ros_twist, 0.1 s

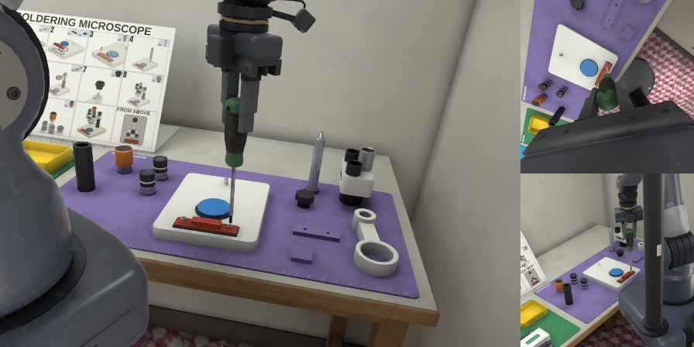R 406 -13 991, 0 0 -100, -35 -94 0, 31. Base. Camera -58 -331 1177, 78 46 -43, 54 -84 9

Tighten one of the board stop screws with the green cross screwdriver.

twist: {linear: {x: 0.000, y: 0.000, z: 0.000}, angular: {x: 0.00, y: 0.00, z: 2.14}}
gripper: {position: 0.021}
cmd_vel: {linear: {x: 0.000, y: 0.000}, angular: {z: 0.00}}
